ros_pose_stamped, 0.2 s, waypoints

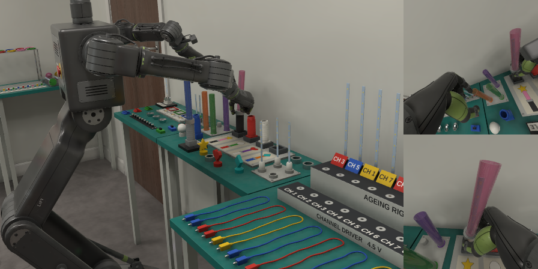R 597 113 860, 6 57 -82, 99 -11 -1, 20, tips 14 23 124, 16 72 125, 7 43 71, -10 40 63, -21 39 57. L 473 238 985, 0 0 -100, -92 -39 0, 20, tips 15 -22 124, 15 -72 125, 6 -43 74, -10 -40 66, -21 -39 59. Base. Camera -183 -1518 1352, 34 89 -31, 93 -37 -6
right_pose: {position: {x: 0.5968, y: 0.1131, z: 0.8603}, orientation: {x: -0.712, y: -0.635, z: -0.221, w: 0.201}}
right_gripper: {position: 0.0199}
right_thumb: {thumb_x: 0.0144, thumb_y: 0.0230, thumb_z: 0.1239}
right_index: {index_x: 0.0159, index_y: 0.0724, index_z: 0.1250}
right_middle: {middle_x: 0.0065, middle_y: 0.0433, middle_z: 0.0713}
right_ring: {ring_x: -0.0097, ring_y: 0.0397, ring_z: 0.0634}
right_little: {little_x: -0.0215, little_y: 0.0394, little_z: 0.0571}
left_pose: {position: {x: 0.4733, y: 0.2378, z: 0.9854}, orientation: {x: 0.833, y: -0.553, z: -0.001, w: 0.002}}
left_gripper: {position: 0.0204}
left_thumb: {thumb_x: 0.0152, thumb_y: -0.0222, thumb_z: 0.1239}
left_index: {index_x: 0.0151, index_y: -0.0718, index_z: 0.1250}
left_middle: {middle_x: 0.0061, middle_y: -0.0435, middle_z: 0.0739}
left_ring: {ring_x: -0.0100, ring_y: -0.0400, ring_z: 0.0662}
left_little: {little_x: -0.0210, little_y: -0.0394, little_z: 0.0594}
base: {forward: 0.0000, left: 0.0000, turn_left: 0.000}

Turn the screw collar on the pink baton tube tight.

right_pose: {position: {x: 0.5962, y: 0.1140, z: 0.8600}, orientation: {x: -0.645, y: -0.703, z: -0.199, w: 0.223}}
right_gripper: {position: 0.0196}
right_thumb: {thumb_x: 0.0144, thumb_y: 0.0231, thumb_z: 0.1238}
right_middle: {middle_x: 0.0065, middle_y: 0.0433, middle_z: 0.0711}
right_ring: {ring_x: -0.0098, ring_y: 0.0399, ring_z: 0.0630}
right_little: {little_x: -0.0208, little_y: 0.0395, little_z: 0.0571}
left_pose: {position: {x: 0.4731, y: 0.2394, z: 0.9851}, orientation: {x: 0.833, y: -0.553, z: -0.001, w: 0.002}}
left_gripper: {position: 0.0209}
left_thumb: {thumb_x: 0.0149, thumb_y: -0.0226, thumb_z: 0.1239}
left_index: {index_x: 0.0150, index_y: -0.0709, index_z: 0.1250}
left_middle: {middle_x: 0.0060, middle_y: -0.0437, middle_z: 0.0742}
left_ring: {ring_x: -0.0101, ring_y: -0.0400, ring_z: 0.0663}
left_little: {little_x: -0.0215, little_y: -0.0386, little_z: 0.0590}
base: {forward: 0.0000, left: -0.0001, turn_left: 0.000}
